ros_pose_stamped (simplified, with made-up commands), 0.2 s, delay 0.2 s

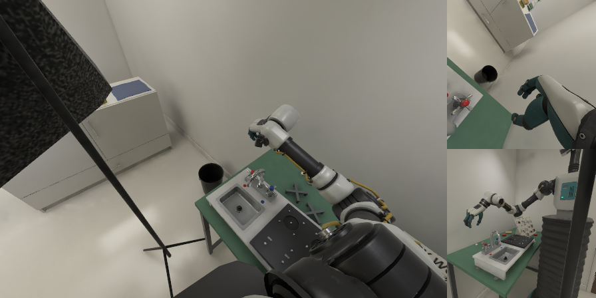R 471 -465 1074, 7 -35 -93, 98 20 0, 43, tips 15 18 124, 23 76 125, 6 76 125, -10 40 66, -21 39 60. Base. Head -30 44. Camera 60 -45 1569, 62 -36 -69, -50 -87 0
pose: {position: {x: 0.4709, y: -0.4652, z: 1.0735}, orientation: {x: 0.621, y: 0.763, z: -0.113, w: 0.141}}
gripper: {position: 0.0426}
thumb: {thumb_x: 0.0150, thumb_y: 0.0180, thumb_z: 0.1242}
index: {index_x: 0.0234, index_y: 0.0755, index_z: 0.1252}
middle: {middle_x: 0.0062, middle_y: 0.0756, middle_z: 0.1251}
ring: {ring_x: -0.0101, ring_y: 0.0404, ring_z: 0.0664}
little: {little_x: -0.0211, little_y: 0.0395, little_z: 0.0598}
base: {forward: 0.0000, left: 0.0000, turn_left: 0.000}
head: {pan: -0.525, tilt: 0.767}

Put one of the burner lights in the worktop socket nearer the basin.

pose: {position: {x: 0.4749, y: -0.4709, z: 1.0692}, orientation: {x: 0.621, y: 0.763, z: -0.112, w: 0.138}}
gripper: {position: 0.0428}
thumb: {thumb_x: 0.0146, thumb_y: 0.0177, thumb_z: 0.1242}
index: {index_x: 0.0234, index_y: 0.0756, index_z: 0.1252}
middle: {middle_x: 0.0062, middle_y: 0.0757, middle_z: 0.1251}
ring: {ring_x: -0.0101, ring_y: 0.0405, ring_z: 0.0663}
little: {little_x: -0.0208, little_y: 0.0395, little_z: 0.0599}
base: {forward: 0.0001, left: 0.0000, turn_left: 0.000}
head: {pan: -0.523, tilt: 0.767}
